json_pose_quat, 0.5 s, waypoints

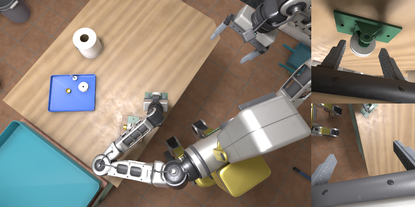R 321 -117 468, 10 30 -95, 88 41 22, 110. L 391 104 54, 52 -34 -79, 54 84 -1, 64. Base. Camera 189 229 1026, 17 -10 -98, -51 -86 0
{"right": {"position": [0.321, -0.117, 0.468], "rotation": [0.038, -0.520, -0.840, -0.152], "gripper": 0.110}, "left": {"position": [0.391, 0.104, 0.054], "rotation": [0.313, 0.265, 0.907, -0.095], "gripper": 0.064}, "base": [0.000, 0.000, 0.000]}

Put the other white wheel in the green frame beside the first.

{"left": {"position": [0.418, 0.155, 0.103], "rotation": [0.300, 0.047, 0.937, -0.174]}}
